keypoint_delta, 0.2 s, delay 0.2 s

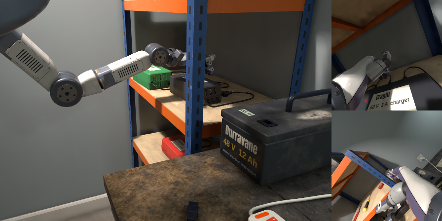R -80 -139 618, 25 0 97, 97 -3 -25, 96, tips 15 -12 123, 21 106 124, 4 106 125, -13 107 122, -28 104 102. L 159 248 1017, 61 78 14, -64 59 -49, 0, tips 55 -91 68, 21 -56 126, 4 -56 125, -13 -59 122, -27 -68 109. Base. Camera 679, 0 36 93, 100 1 0

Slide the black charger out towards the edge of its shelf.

R500500500 L485534488500500499500500499t499500500i500500500m500500500r500500500l499500500 B500500500
